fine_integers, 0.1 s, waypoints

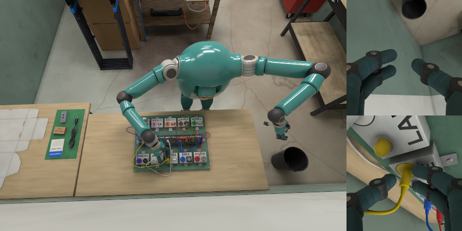R 548 -279 884, 39 37 -85, -87 45 -21, 19, tips 0 -19 146, 12 18 146, -12 18 146. L 448 421 1018, 19 61 -77, -87 46 15, 18, tips 0 18 145, 12 -17 146, -12 -18 147. Base. Camera 690 -234 1951, -38 1 -93, 3 100 -1
54765,-27931,88438,-14095,21653,1332,1929,0,-1886,14560,1151,1756,14624,-1152,1751,14637,44817,42127,101793,-12623,22262,6345,1831,0,1790,14496,1151,-1722,14647,-1152,-1779,14676,0,0,0

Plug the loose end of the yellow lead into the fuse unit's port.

53824,-28903,92146,-14090,21648,1320,1959,0,-1879,14565,1152,1761,14692,-1152,1782,14629,44815,42125,101787,-12519,22284,6303,1854,0,1816,14504,1151,-1728,14683,-1152,-1817,14693,2,-11,0
